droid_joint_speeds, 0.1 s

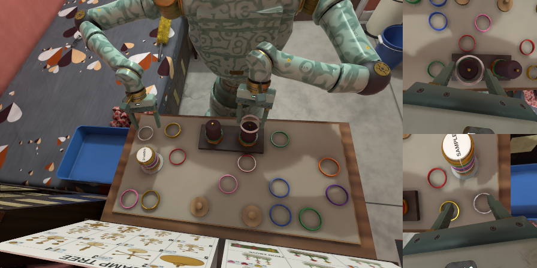R joints 72 81 -75 132 80 -76 -112, 453 -326 95, 41 7 -91, 17 -99 0, 78. L joints 86 28 -79 129 98 -123 -54, 447 61 150, 42 -8 -91, -19 -98 0, 68. Torso joints 244. Base. Camera 829 23 785, -45 -17 -88, -13 98 -12

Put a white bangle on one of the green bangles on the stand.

[-0.28, 0.03, -0.13, -0.29, -0.36, 0.53, -0.32, 0.29, -0.01, 0.00, 0.00, 0.00, 0.00, 0.01, -0.01, 0.43, 0.000, 0.000, 0.000, 0.00]
